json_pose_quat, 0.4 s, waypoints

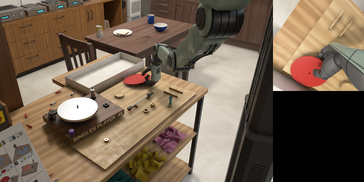R 494 -614 61, 77 -29 -57, -53 20 -82, 31, tips 19 31 149, 31 81 150, 8 82 150, -13 48 79. Base. Camera 56 831 869, 28 -81 -52, -94 -33 0
{"arm": {"position": [0.494, -0.614, 0.061], "rotation": [0.266, -0.504, 0.728, -0.381], "gripper": 0.031, "thumb": [0.019, 0.031, 0.149], "index": [0.031, 0.081, 0.150], "middle": [0.008, 0.082, 0.150], "ring": [-0.013, 0.048, 0.079]}, "base": [0.000, 0.000, 0.000]}

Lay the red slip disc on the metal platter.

{"arm": {"position": [0.494, -0.613, 0.063], "gripper": 0.025, "thumb": [0.019, 0.038, 0.149], "middle": [0.008, 0.083, 0.150], "ring": [-0.013, 0.048, 0.080]}}
